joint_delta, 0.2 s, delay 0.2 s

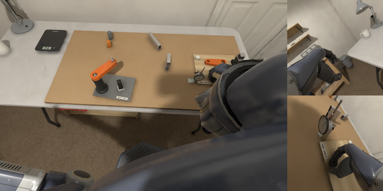R joints 64 37 25 51 22 -90 -98, 300 -615 25, 0 0 -100, 97 23 0, 27, tips 15 26 124, 24 68 125, 6 68 125, -10 42 56, -22 42 51. L joints -3 11 46 111 5 -53 -13, 471 484 232, 42 29 -86, -71 -49 -51, 40, tips 15 -19 125, 24 -74 125, 6 -74 126, -10 -40 66, -21 -39 59. Torso joints 620. Base. Head -27 63. Camera 89 -30 708, 40 -21 -89, -46 -89 0

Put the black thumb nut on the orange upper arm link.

R485480503580521468497484t501514497i499493499m499492498r500500500l501499500 L500500500500501500499501t500499500i500500500m500500500r500500500l500500499 B500500500
